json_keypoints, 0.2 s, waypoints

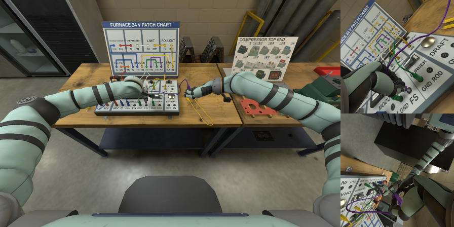R 500 -81 236, 72 51 -47, -57 82 0, 3, tips 15 27 91, 16 48 92, 5 38 53. L 576 142 96, 0 0 -100, -100 0 0, 0, tips 13 -32 105, 19 -38 104, 5 -49 106. Base. Head 0 49. Camera 114 -2 586, 59 0 -80, 0 -100 0
{"right": {"points": [412.9, -141.4, 292.6, 506.2, -90.0, 236.2, 493.3, -71.4, 236.3], "thumb": [15.2, 27.3, 90.8], "index": [16.0, 47.5, 91.8], "middle": [5.2, 37.8, 52.6]}, "left": {"points": [576.7, 141.6, 216.4, 566.4, 141.8, 96.5, 586.4, 141.8, 96.4], "thumb": [12.9, -31.6, 104.5], "index": [18.6, -37.7, 103.9], "middle": [5.1, -49.4, 106.4]}, "base": [0.0, 0.0, 0.000], "head": [0.000, 0.851]}

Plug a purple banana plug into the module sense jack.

{"right": {"points": [412.5, -140.2, 293.0, 505.0, -87.8, 236.5, 493.6, -71.4, 236.6], "thumb": [16.8, 34.3, 87.4], "index": [16.8, 41.2, 89.0], "middle": [5.2, 37.8, 52.5]}, "left": {"points": [579.6, 144.6, 209.9, 569.5, 144.6, 89.9, 589.5, 144.6, 89.9], "thumb": [15.0, -48.3, 98.3], "index": [17.6, -34.7, 101.9], "middle": [4.7, -39.0, 101.6]}, "base": [-0.1, 0.0, 0.000], "head": [0.001, 0.849]}
